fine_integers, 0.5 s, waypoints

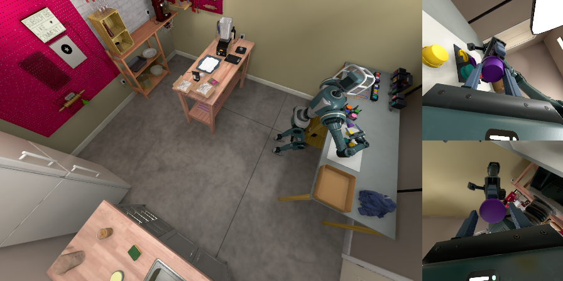R 354 -113 149, -44 90 1, -58 -27 -77, 68. L 340 -84 150, 43 -90 0, -54 -26 80, 45. Base. Camera -783 -1209 1476, -15 39 -91, 96 28 -4
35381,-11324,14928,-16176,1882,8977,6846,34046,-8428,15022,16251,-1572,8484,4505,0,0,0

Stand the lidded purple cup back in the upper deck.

35340,-11417,14929,-16180,1885,8977,4465,34041,-8429,15035,16244,-1571,8485,3906,13,16,6
